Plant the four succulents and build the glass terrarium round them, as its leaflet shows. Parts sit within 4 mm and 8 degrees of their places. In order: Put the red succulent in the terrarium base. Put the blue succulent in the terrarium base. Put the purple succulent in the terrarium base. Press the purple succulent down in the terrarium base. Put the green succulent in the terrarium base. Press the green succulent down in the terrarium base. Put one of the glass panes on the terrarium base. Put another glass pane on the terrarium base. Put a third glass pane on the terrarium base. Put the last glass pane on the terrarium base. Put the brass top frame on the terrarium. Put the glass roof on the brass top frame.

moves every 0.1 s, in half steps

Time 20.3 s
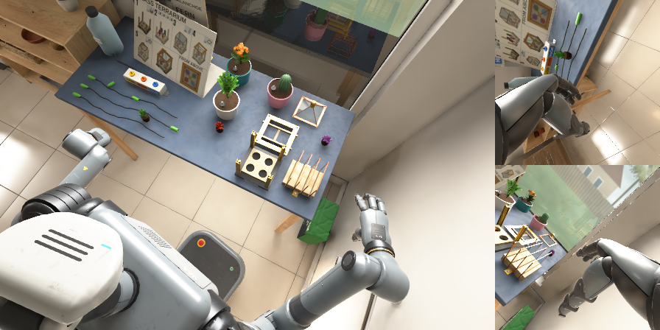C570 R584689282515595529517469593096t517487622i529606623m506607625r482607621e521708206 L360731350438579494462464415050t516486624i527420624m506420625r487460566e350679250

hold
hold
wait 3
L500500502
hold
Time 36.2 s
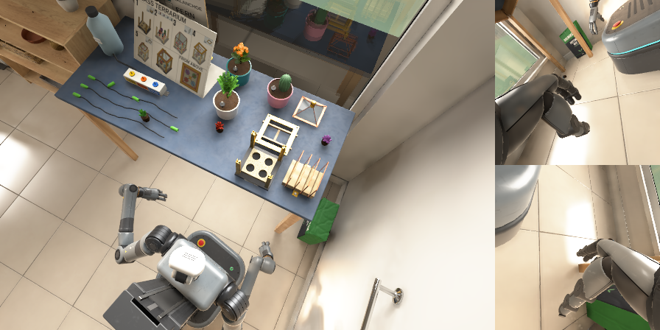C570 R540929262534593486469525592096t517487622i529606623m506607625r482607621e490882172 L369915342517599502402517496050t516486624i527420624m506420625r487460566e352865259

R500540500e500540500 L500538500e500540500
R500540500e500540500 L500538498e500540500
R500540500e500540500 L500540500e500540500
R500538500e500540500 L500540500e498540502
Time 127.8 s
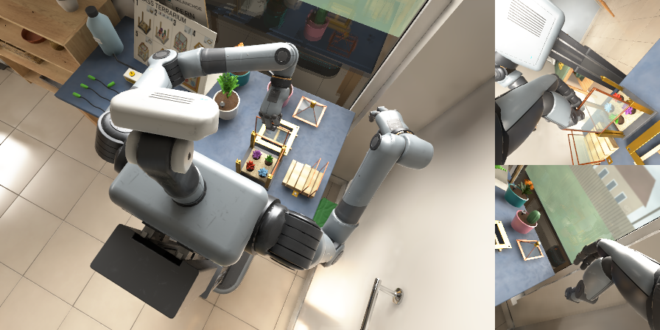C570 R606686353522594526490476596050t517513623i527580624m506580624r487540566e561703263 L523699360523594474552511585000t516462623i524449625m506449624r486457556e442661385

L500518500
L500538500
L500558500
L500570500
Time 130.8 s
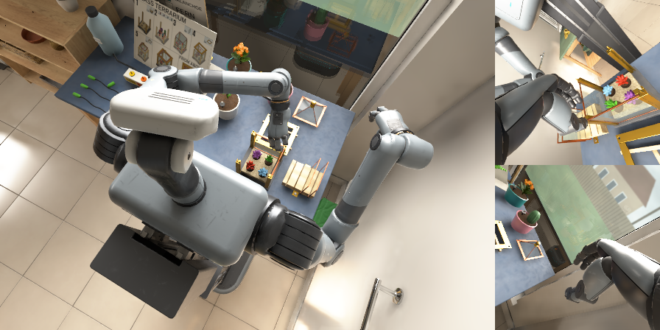C570 R606686353522594526490476596050t517513623i527580624m506580624r487540566e561703263 L532718354532594488522505597031t516477624i526430625m506429625r487460567e439672381

L563486450501428492500
L565492448495430492500
L567500450489432493500
L569504449488432493500
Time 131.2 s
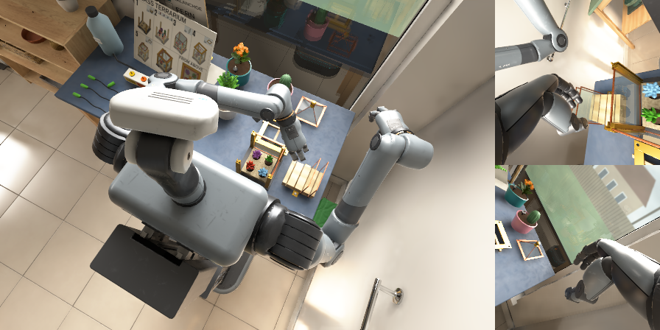C570 R606686353522594526490476596050t517513623i527580624m506580624r487540566e561703262 L548716343537593505464509593031t516477623i526429625m506429625r487460567e437676378

L569508447490430495500
L567510446494430498500e534564442
L563512448498434500500e545570427
L553516456502444500500
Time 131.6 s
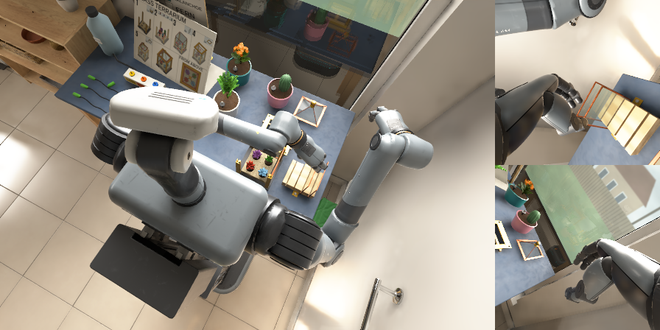C570 R606686353522594526490476596050t517513623i527580624m506580624r487540566e561703262 L562717333531594517424513564031t516477623i526429625m506429625r487460567e445688367

L538522469504458500500
L523524480504474500500
L509516491502488500500
hold
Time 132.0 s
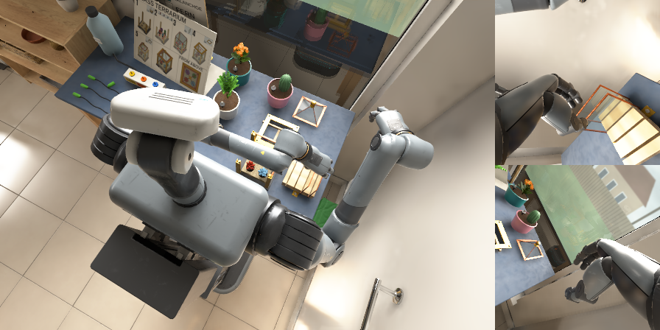C570 R606686353522594526490476596050t517513623i527580624m506580624r487540566e561703262 L566721329527594523414512550031t516477623i526429625m506429625r487460567e450695358

hold
hold
hold
L502512500502500498500t500496500i499506500m500505500
L502526500t500495500
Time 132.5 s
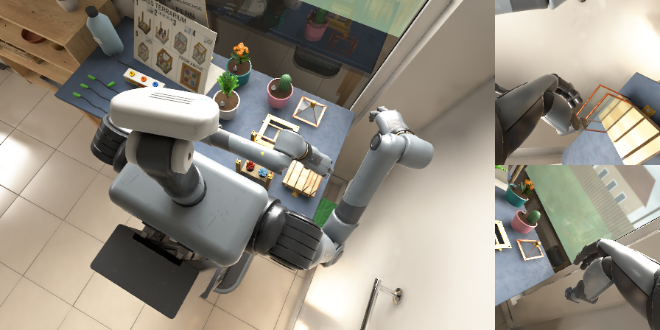C570 R606686353522594526490475596050t517513623i527580624m506580624r487540566e561703263 L566722330527593524414512550030t517477623i526430625m506430625r487460567e450695357

L500538498i499506500m500505500
L500542498t500496500i499507499m500506499
L500534500t500497501i499506500m500506500
L500524500t500497500i499506500m500505500
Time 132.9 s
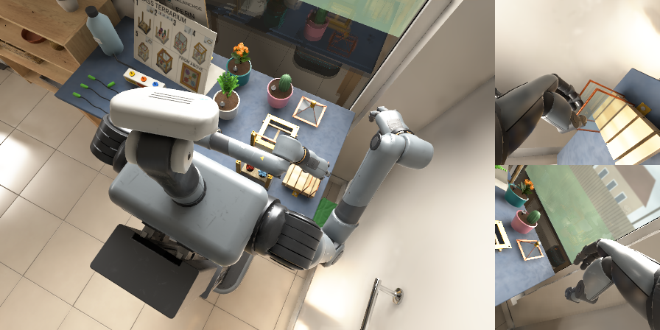C570 R606686353522594526490476596050t517513623i527580624m506580624r487540566e561703263 L566730329528593524414512550017t517471624i525439625m506437624r487460567e448697355

Lt500496500i500505500m500505500
L500504500t500494500i499506500m500505500
Lt500495500i499506500m500505500
Lt500495500i500505500m500505500
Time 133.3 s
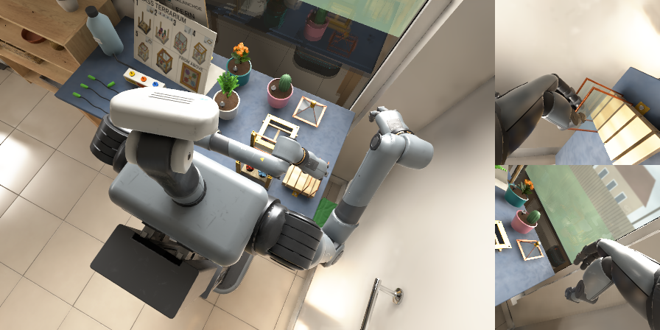C570 R606686353522594526490476596050t517513623i527580624m506580624r487540566e561703263 L566731329528593524415512550005t517466624i524445625m506443625r487460567e448697355

Lt500494500m500505500
Lt500496500m500504500
Lt501490496i499507497m500504497r500500499
Lt503480492i499513495m500508495r500500497
Lt504473486i499517492m500511492
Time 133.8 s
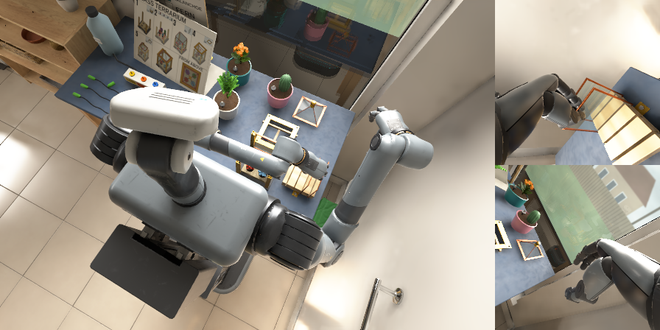C570 R606686353522594526490476596050t517513623i527580624m506580624r487540566e561703262 L566731329528593524414512550000t517463623i524448625m506448624r487460566e448697355

Lt504474488i499516493r500500497
Lt504473488i499517493m500511494r500500497
Lr500500497
Lr500500497
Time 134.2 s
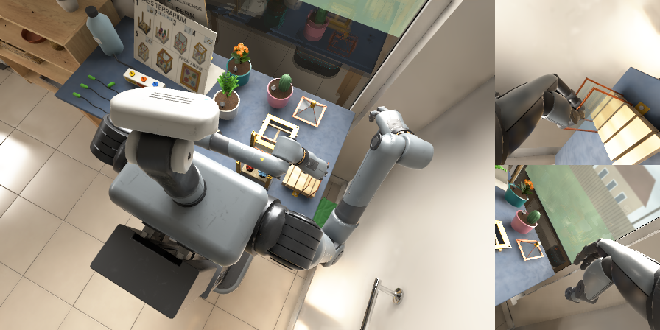C570 R606686353522594526490476596050t517513623i527580624m506580624r487540566e561703263 L566731329528593524414512550000t516462623i524448625m506448624r487460561e448697355

L500498500
Lr500500497
hold
hold
L498474500r500499498
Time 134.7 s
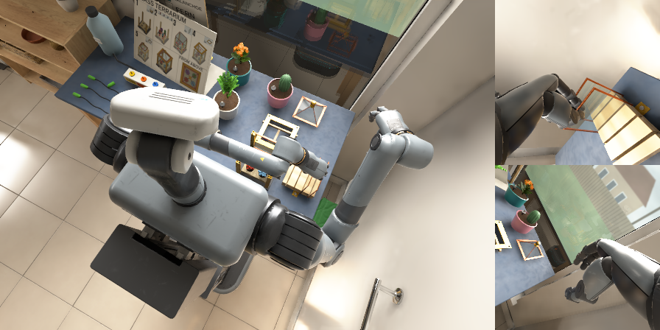C570 R606686353522594526490476596050t517513623i527580624m506580624r487540566e561703263 L566731329528593524414512550000t516462623i524448625m506448624r487460559e448697355

L498448498
L498420498
L494402500500506500500r500498499
L476394500500520500500
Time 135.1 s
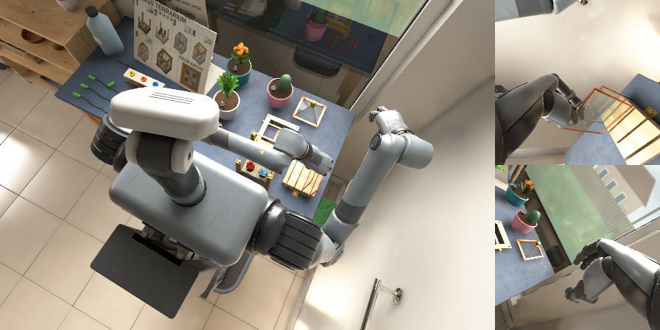C570 R606686353522594526490475596050t517513623i527580624m506580624r487540566e561703263 L566716329529593524415513552000t516462623i524448625m506448624r487458557e450693359

L456398501500532500500
L438406504500546500500
L426412505500556502500e464448560
L416422503498564502500e459450553
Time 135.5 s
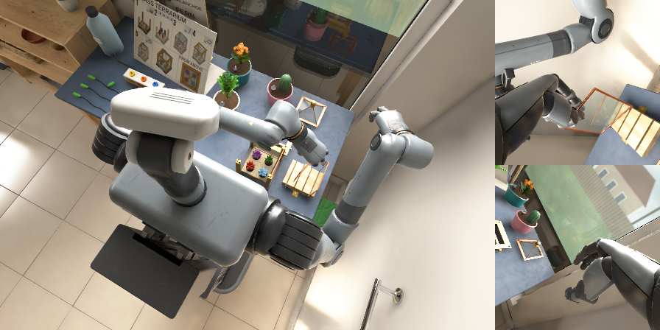C570 R606686353522594526490475596050t517513623i527580624m506580624r487540566e561703262 L554695330535592515436512576000t516462623i524448625m506448624r486457556e445684371

L412436502498570502500e459456543
L408458502498574500500e460468531
L404480502498576500500e463480520
L404494504498576502500e471488512
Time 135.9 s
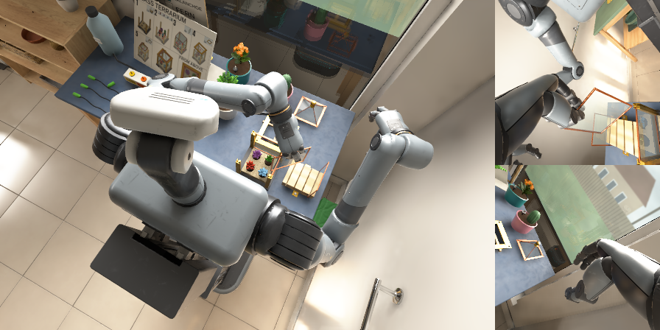C570 R606686353522594526490475596050t517513623i527580624m506580624r487540566e561703263 L534686329539592495484512598000t516462623i524449625m506448624r486457556e436677378

L406500504498576504500
L410504504498574504500
L418508503498568504500
L438516502498552504500
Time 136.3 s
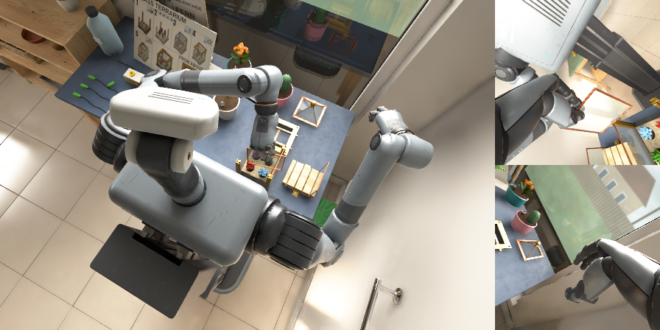C570 R606686353522594526490476596050t517513623i527580624m506580624r487540566e561703263 L514687329531592477536512593000t516462623i524449625m506448624r486457556e432675380

L458522501498536502500
L478516501498518502500i499518492m500510495
L492506501500506502500
hold
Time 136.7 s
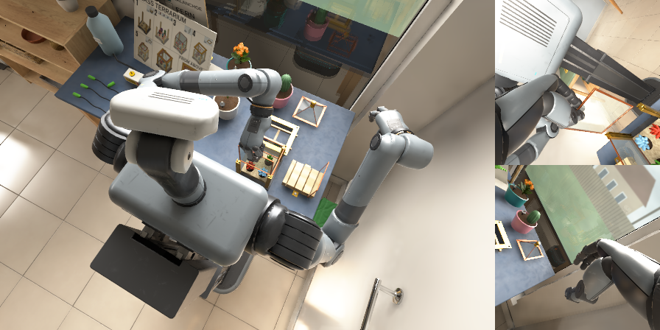C570 R606686353522594526490476596050t517513623i527580624m506580624r487540566e561703262 L508690330526592471551512585000t516462623i524449625m506448624r486457556e431676379

hold
hold
L500500500
hold
L500502500
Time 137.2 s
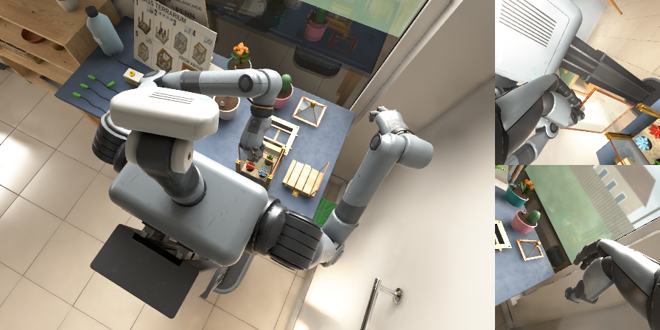C570 R606686353522594526490476596050t517513623i527580624m506580624r487540566e561703262 L508691330525592472551512585000t516462623i524449625m506448624r486457556e431676379

hold
hold
hold
L500504502500498502500
L500510502500496504500
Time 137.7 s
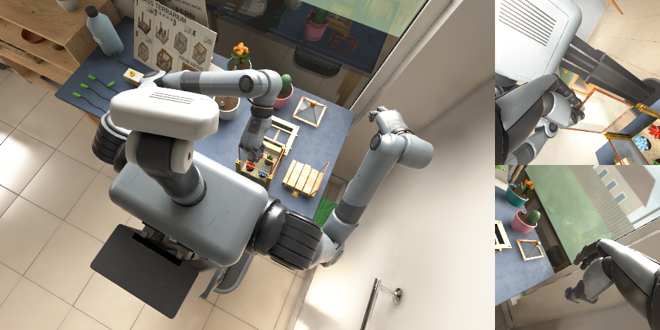C570 R606686353522594526490476596050t517513623i527580624m506580624r487540566e561703263 L509692330525593472550513586000t516462623i524449625m506448624r486457556e431676379

L500514502500496504500
L500514502
L500516502
L500516500
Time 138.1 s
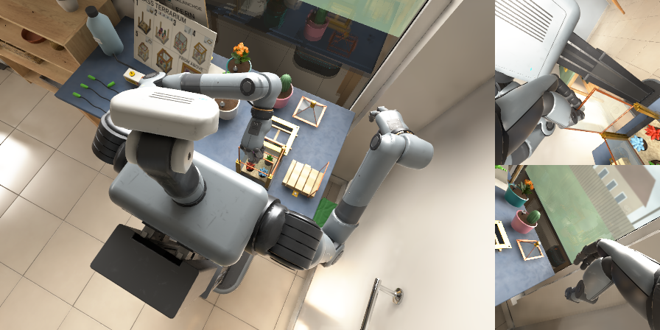C570 R606686353522594526490476596050t517513623i527580624m506580624r487540566e561703263 L509695330524593472549514586000t516462623i524449625m506448624r486457556e431677379

L500516500
L500514500
L500510500
L500508500
